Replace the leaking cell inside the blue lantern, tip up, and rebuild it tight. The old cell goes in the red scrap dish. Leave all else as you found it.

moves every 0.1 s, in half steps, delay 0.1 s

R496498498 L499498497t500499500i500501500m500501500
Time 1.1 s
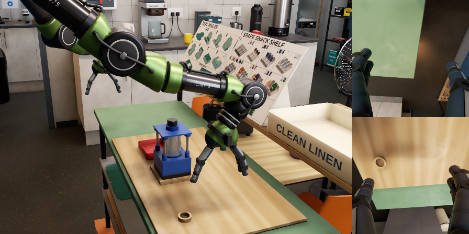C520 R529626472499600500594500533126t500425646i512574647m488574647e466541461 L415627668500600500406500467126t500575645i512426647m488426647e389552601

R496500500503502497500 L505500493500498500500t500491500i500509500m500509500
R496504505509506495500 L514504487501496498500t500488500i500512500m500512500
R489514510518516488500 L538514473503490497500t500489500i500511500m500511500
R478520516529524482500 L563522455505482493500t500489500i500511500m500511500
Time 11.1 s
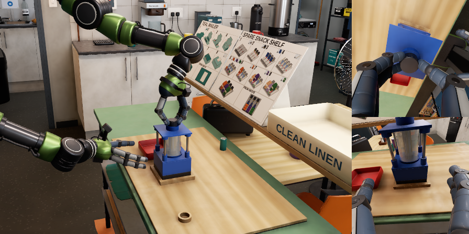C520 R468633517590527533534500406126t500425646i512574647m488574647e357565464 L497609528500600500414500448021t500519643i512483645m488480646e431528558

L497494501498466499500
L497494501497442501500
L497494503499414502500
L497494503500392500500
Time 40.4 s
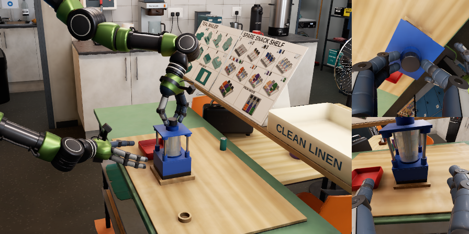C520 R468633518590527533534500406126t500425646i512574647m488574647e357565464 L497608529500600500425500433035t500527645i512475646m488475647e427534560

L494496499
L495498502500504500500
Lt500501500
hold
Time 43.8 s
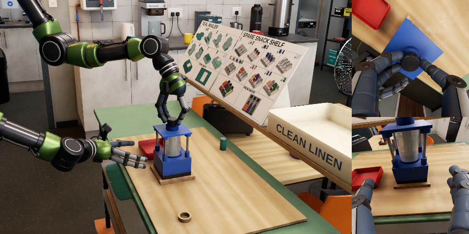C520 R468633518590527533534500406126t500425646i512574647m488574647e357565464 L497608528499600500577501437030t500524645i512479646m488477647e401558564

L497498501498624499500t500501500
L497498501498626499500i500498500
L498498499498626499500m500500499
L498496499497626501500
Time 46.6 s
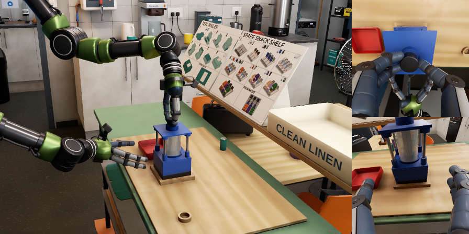C520 R468633518590527533534500406126t500425646i512574647m488574647e357565464 L497608528499600501534501406022t500520644i512481646m488481645e407554565

L496496500499380497500m500511496
L498496499500414496500
hold
hold
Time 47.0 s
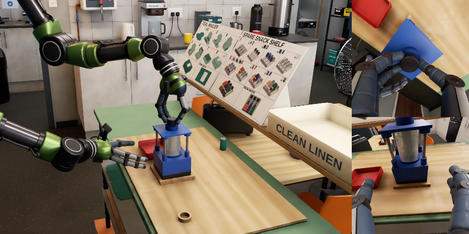C520 R468633518590527533534500406126t500425646i512574647m488574647e357565464 L497608528499600499586501449022t500520644i512481646m488481646e400559563

hold
L497496501t500487495i500510496m500509497
Lt500490497i500508498m500506498
Lt500495498i500504499m500503499
L496496500500504500500t500499500i500501500m500501500
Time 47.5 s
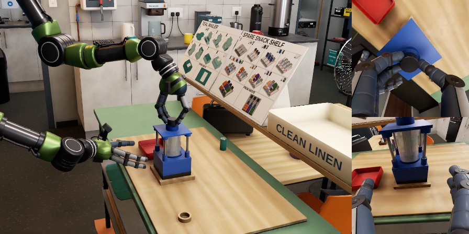C520 R468633518590527533534500406126t500425646i512574647m488574647e357565464 L497608529500600500589500455023t500520645i512481646m488480646e399559563

L496498500500520500500t500501500i500499500m500499500
L496498500500544500500t500502500i500497500m500497500
L496498500500574500500t500503500i500496500m500496500
L497498501500598500500
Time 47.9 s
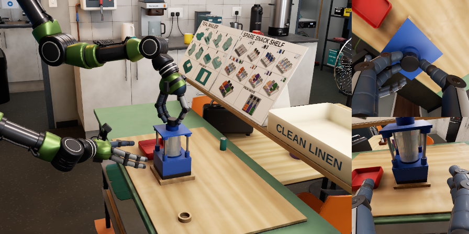C520 R468633518590527533534500406126t500425646i512574647m488574647e357565464 L497608528500600500581500442028t500523645i512478646m488478646e400559563

L497498501498616499500t500501499
L499498502498624499500
L499498502497626501500
L498496499497628501500t500501501i500499500m500499500
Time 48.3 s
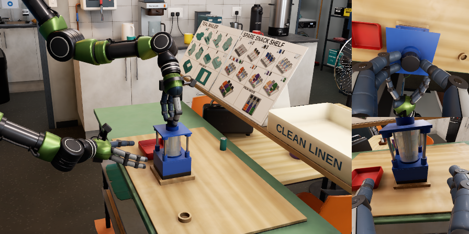C520 R468633518590527533534500406126t500425646i512574647m488574647e358565464 L497608529500600501527501404032t500525644i512476646m488476646e406555565

L498496499497628501500
L496496498497628501500t500501501i500499500
L496496500497626501500t500501500m500499500
L496496500499626502500t500501500i500499500
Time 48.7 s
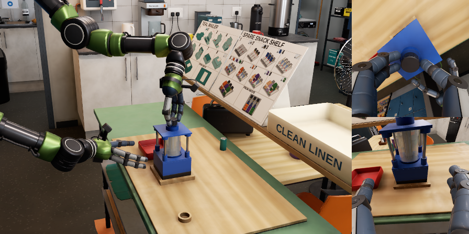C520 R468633518590527533534500406126t500425646i512574647m488574647e357565464 L497608528500600500454500411034t500526645i512475646m488475646e419544563

L496496500499604502500t500501500
L494494499499564502500
hold
L495496502500508500500
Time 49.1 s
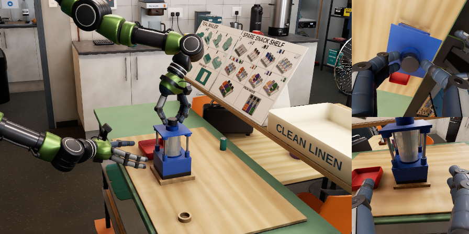C520 R468633517590527533534500406126t500425646i512574647m488574647e357565464 L497608528499600500415499448035t500527645i512474646m488475646e431529558

hold
hold
Lt500496500i500504500m500503500
L497500501500498500500
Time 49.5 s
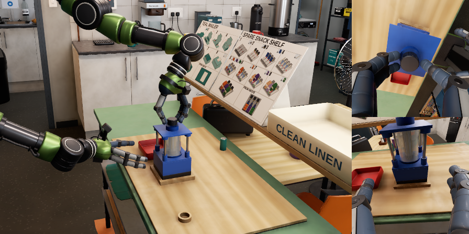C520 R468633518590527533534500406126t500425646i512574647m488574647e357565464 L496608528500600500414499449035t500526645i512474646m488475646e431528558

L497500501500496500500t500496500i500504500m500504500
L497498503500490500500t500497500i500504500m500504500
L497498503501468498500t500499500i500501500m500499500
L497498503501442498500t500493498i500504499m500503499
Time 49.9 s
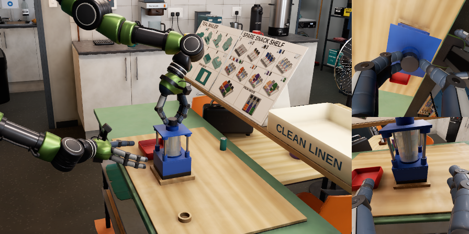C520 R468633517590527533534500406126t500425646i512574647m488574647e357565464 L497608528499600500416499446027t500523645i512479646m488479646e431528558

L497498501501414498500t500486495i500509497m500508498
L497498501498392499500t500481492i500512495m500513496
L497498501498380499500t500483493i500511496
L497496503498374499500t500483493i500512496m500513496
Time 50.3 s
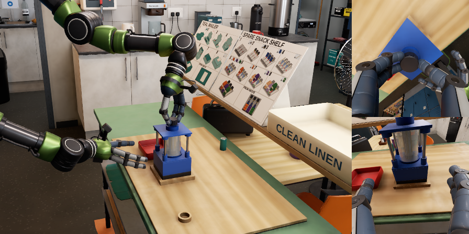C520 R468633517590527533534500406126t500425646i512574647m488574647e357565464 L497608528500600501453501412022t500520644i512482645m488480645e423540562

L497496503498372499500
L497496501498372499500
L497496501498372499500
L497496501499372497500
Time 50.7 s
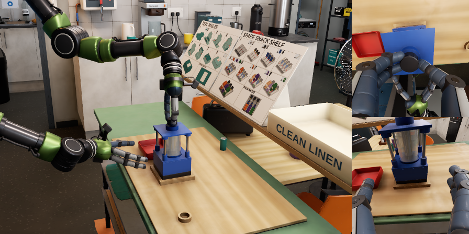C520 R468633518590527533534500406126t500425646i512574647m488574647e357565464 L497608528499600501525501403022t500520644i512482645m488480645e410552565

L497496501499372497500
L497496501500380496500
L498496499500414496500
hold
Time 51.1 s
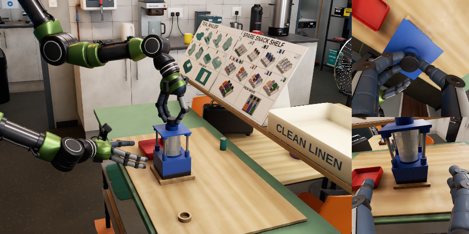C520 R468633518590527533534500406126t500425646i512574647m488574647e357565464 L497608529499600500583501444022t500520644i512482645m488480645e401558564

hold
hold
Lt500488497i500508498m500509498
Lt500489497
hold
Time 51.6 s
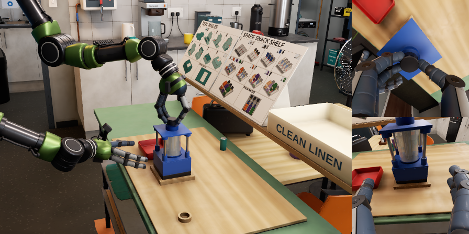C520 R468633518590527533534500406126t500425646i512574647m488574647e357565464 L497608528500600500589500455023t500520645i512482646m488480646e399559563

Lt500491497i500506498m500507498
L497496501500502500500t500497499i500502499m500502499
L497498501500510500500t500501500i500499500m500499500
L497498501500532500500t500502500i500498500m500498500
L496498500500558500500t500503500i500497500m500497500
L496498500500586500500t500503500i500497500m500496500
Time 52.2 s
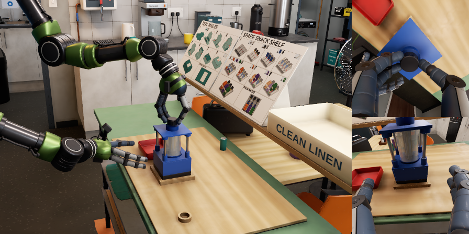C520 R468633518590527533534500406126t500425646i512574647m488574647e357565464 L497608528500600500586500449026t500522645i512480646m488479646e400559563

L497498501500608500500m500498500
L497498501498620499500i500497500m500499500
L499496502498626499500t500501500m500499500
L497498501497626501500t500502500i500498500
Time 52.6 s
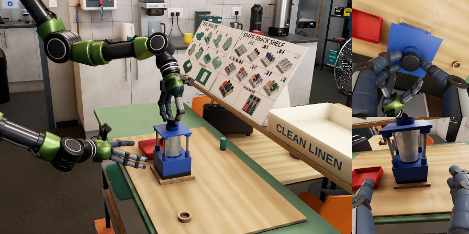C520 R468633518590527533534500406126t500425646i512574647m488574647e358565464 L496608528500600501545501411032t500525645i512477646m488476646e405556565

L498498499497628501500m500498500
L498496499497628501500i500499500
L497496501497628501500
L497496501497626501500
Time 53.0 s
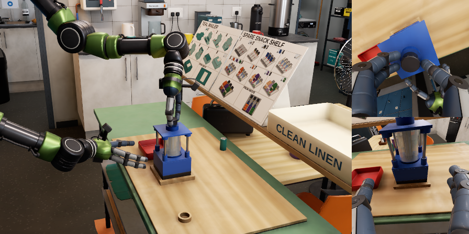C520 R468633518590527533534500406126t500425646i512574647m488574647e357565464 L497608529500600501471501404036t500527645i512475646m488474646e417546564

L496496500499620502500
L494494499499584502500
L494494499499546502500
hold
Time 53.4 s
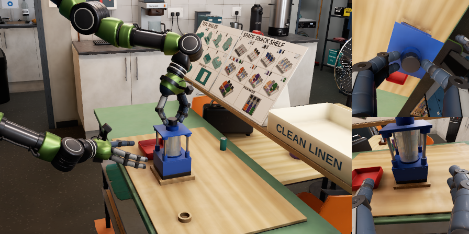C520 R468633518590527533534500406126t500425646i512574647m488574647e357565464 L497608529500600500417500444036t500527645i512474646m488474646e430530559

hold
hold
hold
L496498500500498500500t500496500i500504500m500504500
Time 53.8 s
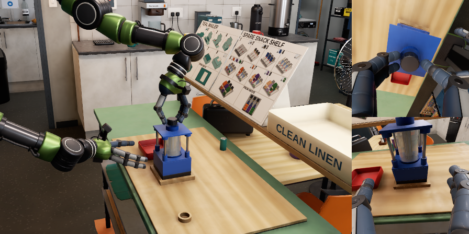C520 R468633518590527533534500406126t500425646i512574647m488574647e357565464 L496608529499600500413499450036t500527645i512474646m488474646e431528558

L496498500501496498500
Lt500496500i500504500
L495498502500490500500t500496500i500504500m500504500
L497498501500468500500t500498500i500501500m500501500
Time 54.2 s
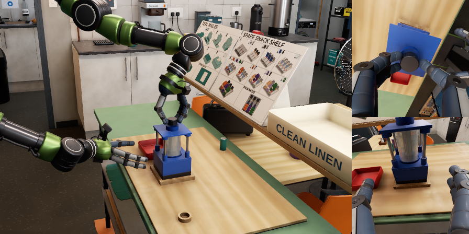C520 R468633517590527533534500406126t500425646i512574647m488574647e357565464 L496608528500600500414500449029t500523645i512478646m488477646e430529558

L497500501500442500500t500492497i500506498m500506498
L497500501500414500500t500486495i500511497m500510497
L497498503498392499500t500483493i500513496m500512496
L497496503498380499500
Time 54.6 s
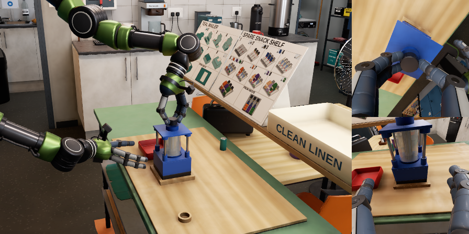C520 R468633517590527533534500406126t500425646i512574647m488574647e357565464 L497608528500600501432500426023t500520644i512480646m488480645e426536561

L497496503498374499500t500483494i500513496m500512497
L497496503498374499500
L497496501498372499500
L497496501498372499500
